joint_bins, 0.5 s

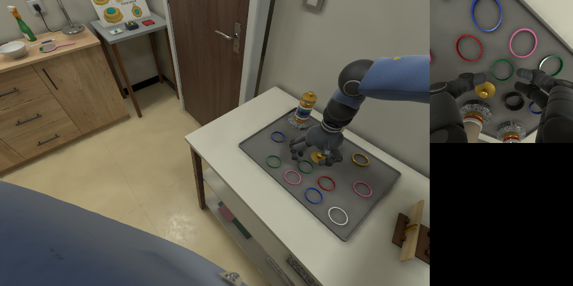R joints 102 12 -117 104 -64 5 71, 691 62 56, 1 0 -100, -33 94 0, 54, tips 0 -39 164, 15 38 165, -15 37 165. Torso joints 694. Camera 117 46 704, 49 41 -77, 64 -77 0

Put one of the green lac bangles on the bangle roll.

122 126 124 124 132 123 126 90 128 128 128 128 128 128 128 128 128 127
